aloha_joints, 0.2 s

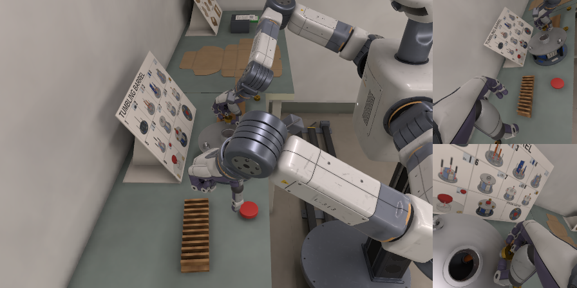R joints 112 17 -109 105 -105 92 -61, 540 -52 115, 0 -1 -100, 83 -56 0, 21, tips 16 21 106, 17 71 108, 6 44 74, -10 40 65, -22 39 60. L joints 125 74 -99 86 117 -84 -29, 511 419 284, -1 0 -100, -70 71 0, 63, tips 15 -8 124, 23 -86 126, 6 -85 126, -10 -41 66, -22 -39 59. Torso joints 626. Base. Camera 455 856 771, 11 -77 -63, -99 -10 -5
[2.182, 1.290, -1.722, 1.493, 2.042, -1.464, -0.508, 0.66, 0.015, -0.008, 0.124, 0.023, -0.086, 0.126, 0.006, -0.085, 0.126, -0.010, -0.041, 0.066, -0.022, -0.039, 0.059, 1.951, 0.303, -1.898, 1.826, -1.835, 1.600, -1.057, 0.22, 0.016, 0.021, 0.106, 0.017, 0.071, 0.108, 0.006, 0.044, 0.074, -0.010, 0.040, 0.065, -0.022, 0.039, 0.060, 0.626, 0.000, 0.000, 0.000]

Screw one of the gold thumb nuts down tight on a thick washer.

[2.182, 1.289, -1.722, 1.493, 2.042, -1.464, -0.506, 0.66, 0.015, -0.007, 0.124, 0.023, -0.086, 0.126, 0.006, -0.086, 0.126, -0.010, -0.041, 0.066, -0.021, -0.039, 0.059, 1.960, 0.402, -1.900, 1.927, -1.925, 1.455, -1.276, 0.16, 0.017, 0.026, 0.106, 0.018, 0.066, 0.108, 0.006, 0.044, 0.074, -0.010, 0.040, 0.065, -0.021, 0.039, 0.060, 0.627, 0.000, 0.000, 0.000]
